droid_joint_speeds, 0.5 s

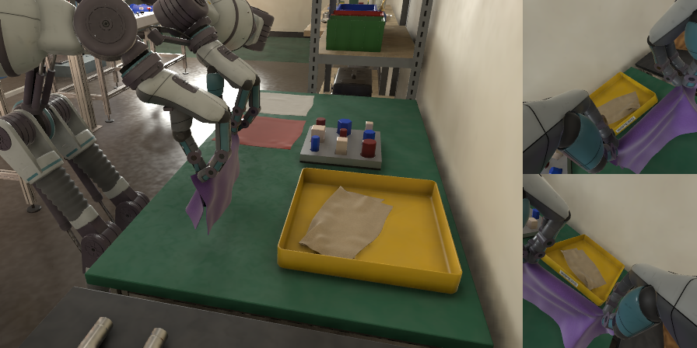R joints 87 90 -70 121 -112 49 -150, 604 -459 994, 1 0 -100, 99 14 1, 0, tips 24 54 152, 30 71 153, 5 61 155. L joints 95 3 -79 105 35 -102 82, 602 -265 993, 1 0 -100, -99 13 -1, 0, tips 21 -46 152, 29 -58 153, 6 -59 153. Torso joints 470. Base. Camera 840 -1033 1303, -20 86 -47, 97 23 0

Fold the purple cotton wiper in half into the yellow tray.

[0.10, -0.29, 0.10, -0.21, 0.02, 0.22, -0.03, 1.00, 0.000, 0.000, 0.000, 0.000, 0.000, 0.000, 0.000, 0.000, 0.000, 0.08, 0.08, 0.09, -0.17, 0.08, 0.15, -0.19, 1.00, 0.000, 0.000, 0.000, 0.000, 0.000, 0.000, 0.000, 0.000, 0.000, 0.000, 0.000, 0.000, 0.000]
